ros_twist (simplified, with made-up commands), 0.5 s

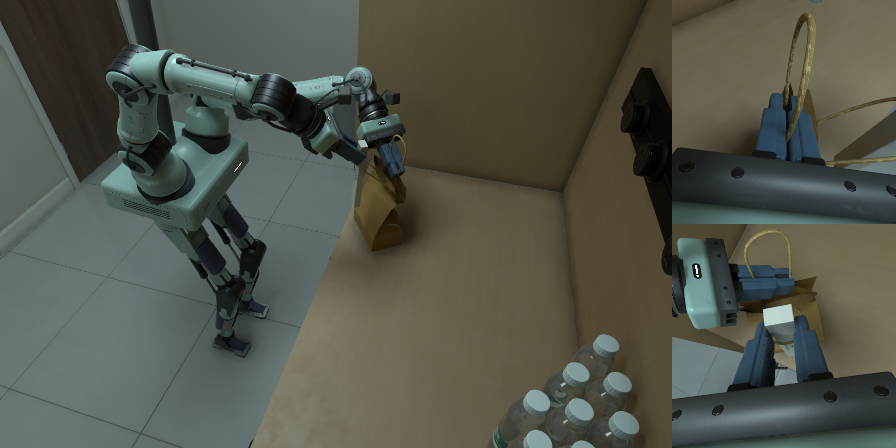R 537 -208 268, 57 44 -69, 53 -84 -10, 22. L 618 -151 200, 55 -63 -54, -77 -64 -4, 6. Camera 725 -972 801, -21 70 -68, 96 29 0

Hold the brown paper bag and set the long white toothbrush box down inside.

right_twist: {linear: {x: 0.000, y: 0.001, z: -0.025}, angular: {x: -0.03, y: 0.07, z: 0.05}}
right_gripper: {position: 0.017}
left_twist: {linear: {x: 0.000, y: 0.000, z: 0.000}, angular: {x: 0.00, y: 0.00, z: 0.00}}
left_gripper: {position: 0.000}
